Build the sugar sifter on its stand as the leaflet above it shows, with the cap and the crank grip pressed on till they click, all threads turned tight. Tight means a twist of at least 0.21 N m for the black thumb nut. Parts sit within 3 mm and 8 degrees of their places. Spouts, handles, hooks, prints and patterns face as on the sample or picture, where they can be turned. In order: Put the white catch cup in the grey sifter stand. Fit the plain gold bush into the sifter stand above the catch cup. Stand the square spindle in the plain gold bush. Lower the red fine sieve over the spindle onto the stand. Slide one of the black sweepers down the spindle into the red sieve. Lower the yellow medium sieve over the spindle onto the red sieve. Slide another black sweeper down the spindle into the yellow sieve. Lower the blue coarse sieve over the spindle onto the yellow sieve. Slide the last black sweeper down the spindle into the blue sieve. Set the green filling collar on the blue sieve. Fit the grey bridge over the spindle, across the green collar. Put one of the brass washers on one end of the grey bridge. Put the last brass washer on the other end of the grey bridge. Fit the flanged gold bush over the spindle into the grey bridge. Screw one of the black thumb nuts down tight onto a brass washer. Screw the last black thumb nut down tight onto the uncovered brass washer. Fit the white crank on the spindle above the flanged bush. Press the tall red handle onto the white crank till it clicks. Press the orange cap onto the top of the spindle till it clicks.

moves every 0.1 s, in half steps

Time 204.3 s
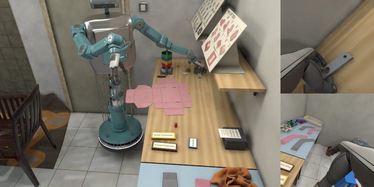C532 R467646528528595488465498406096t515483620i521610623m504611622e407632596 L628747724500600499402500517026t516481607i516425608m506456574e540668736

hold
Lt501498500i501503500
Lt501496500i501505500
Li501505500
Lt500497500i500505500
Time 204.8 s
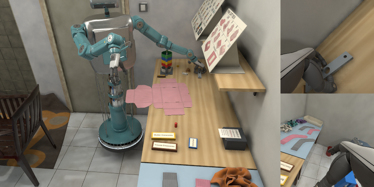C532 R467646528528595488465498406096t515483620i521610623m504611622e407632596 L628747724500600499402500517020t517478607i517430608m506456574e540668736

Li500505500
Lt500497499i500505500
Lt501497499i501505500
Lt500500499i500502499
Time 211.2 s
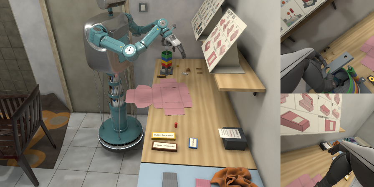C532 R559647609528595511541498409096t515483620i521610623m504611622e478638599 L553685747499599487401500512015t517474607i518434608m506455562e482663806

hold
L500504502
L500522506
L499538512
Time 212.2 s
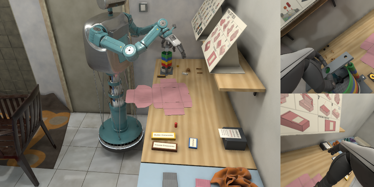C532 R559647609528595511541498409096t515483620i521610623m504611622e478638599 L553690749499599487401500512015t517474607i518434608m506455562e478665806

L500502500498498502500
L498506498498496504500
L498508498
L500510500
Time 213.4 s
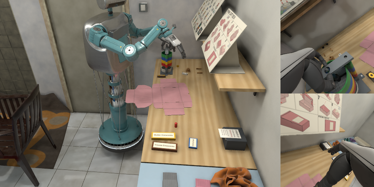C532 R559647609528595511541498409096t515483620i521610623m504611622e478638599 L553696749497599486401499510015t517474607i518434608m506455562e477667805

L500512500
L500512500
L500510500
L498510500
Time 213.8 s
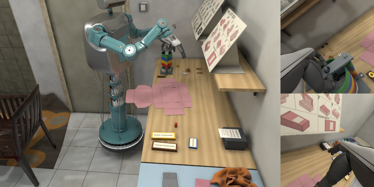C532 R559647609528595511541498409096t515483620i521610623m504611622e478638599 L553699749497599486401499510015t517474607i518434608m506455562e476668805

L498512500
L500512500
L500500500
hold
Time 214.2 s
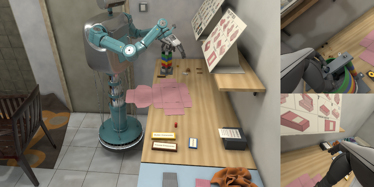C532 R559647609528595511541498409096t515483620i521610623m504611622e478638599 L553699749497599486401499510015t517474607i518434608m506455562e475668804

hold
hold
hold
hold
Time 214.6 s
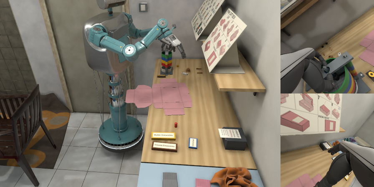C532 R559647609528595511541498409096t515483620i521610623m504611622e478638599 L553699749497599486400499510015t517474607i518434608m506455562e475668804

hold
L500500500498500500500
L500502500498500498500
L500506500
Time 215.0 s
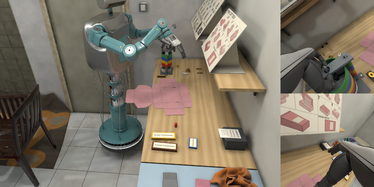C532 R559647609528595511541498409096t515483620i521610623m504611622e478638599 L553700749498599485400500510015t516474607i518434608m506455562e475668804

L500508500
L500508500
L500506500
hold
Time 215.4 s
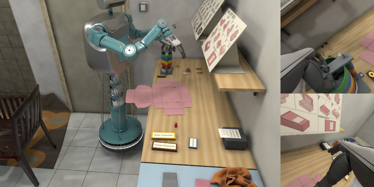C532 R559647609528595511541498409096t515483620i521610623m504611622e478638599 L553701749498599485400500510015t516474607i518434608m506455562e474669804

hold
hold
L500500500t500495498i501507497
Lt500499500i500501500
Lt500501500i500499500
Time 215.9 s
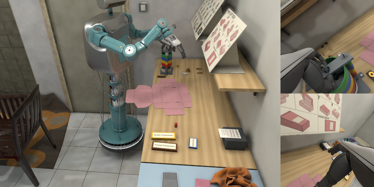C532 R559647609528595511541498409096t515483620i521610623m504611622e478638599 L553701749498599485400500510015t516474607i518433608m506455562e474669804

Lt500502500i500498500
Lt500503500i500498500
Lt500503500i500498500
Lt499506500i499493500m500501503
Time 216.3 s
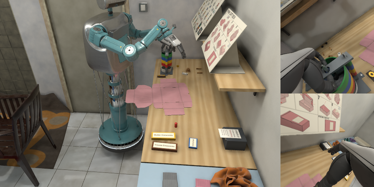C532 R559647609528595511541498409096t515483620i521610623m504611622e478638599 L553701749498599485400500510020t516478607i517430608m506455562e474669804

Lt500504499i499494499m500501506
Lt500502499
Lm500500506
L500494500m500500506
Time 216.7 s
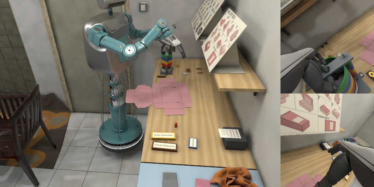C532 R559647609528595511541498409096t515483620i521610623m504611622e478638599 L553701749498599485400500510026t516481606i517425608m506456570e474669804

L500478500m500500505
L500460500
L500440500
L500432500
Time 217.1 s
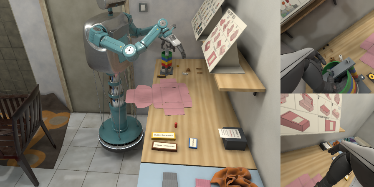C532 R559647609528595511541498409096t515483620i521610623m504611622e478638599 L553692749498599485400500510026t516481606i517425608m506456574e477667805

L500442500
L500460500
hold
L500494500
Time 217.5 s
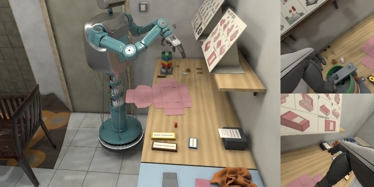C532 R559647609528595511541498409096t515483620i521610623m504611622e478638599 L553685749498599485400500510026t516481606i517425608m506456574e481664807

hold
hold
L501500486t500499500i500502500
L502500466502500500500i500501500
L503500438504500498500t500497500i500503499m500500499
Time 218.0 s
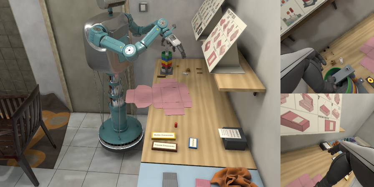C532 R559646609528595511541498409096t515483620i521610623m504611622e478638599 L553685744498599486400500510024t516480606i517426608m506456574e483664806

L502504416504500498500t500499500i500502500m500500501
L500516410504500496500i500501500m500500501
L498534414506500496500t500496499i500504499m500500499
L493558428t500497500i500502500m500501500
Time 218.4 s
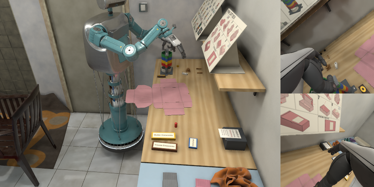C532 R559647609528595511541498409096t515483620i521610623m504611622e478638599 L553690726500600491400501510020t516477606i517430607m506456574e495669794

L491578442504500498500i500504500m500500499
L484592459504500496500i500499501m500500501
L479596475506502496500t501500500
L475600487506502496500
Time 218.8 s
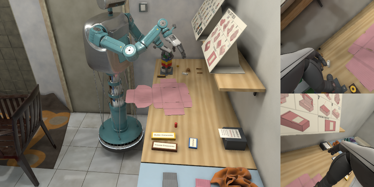C532 R559647609528595511541498409096t515483620i521610623m504611622e478638599 L550709719502600495401503510018t517476606i517430608m506457574e490677787

L472602495506500496500
L472600499
L474590499504500498500
L480570499504500498500
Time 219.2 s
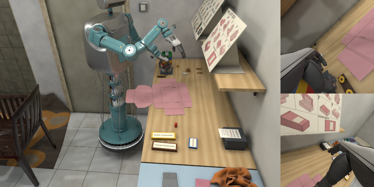C532 R559647609528595511541498409096t515483620i521610623m504611622e478638599 L544729718504600498401504510019t517476606i517429608m506457574e481682785

L488546499504500498500
L494522500
hold
L500500500
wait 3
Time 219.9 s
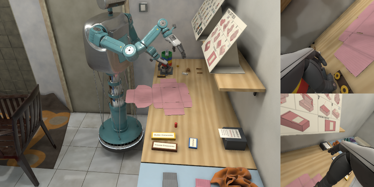C532 R559647609528595511541498409096t515483620i521610623m504611622e478638599 L543733718504600499401504510019t517476606i517429608m506457574e478683784

L500518500500502500500e502498502
L500536500
L502548502
L500550500500502500500
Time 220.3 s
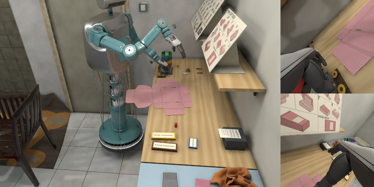C532 R559647609528595511541498409096t515483620i521610623m504611622e478638599 L544739718504600499401504511019t517476606i517429608m506457574e478684784

L500542500
L500530500
L500516500
hold
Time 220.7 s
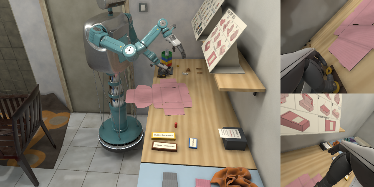C532 R559647609528595511541498409096t515483620i521610623m504611622e478638599 L544746718504600500401504512019t517476606i517429608m506457574e477685782

hold
hold
Lt500497500i500503500
L500502500t500495500i500505500
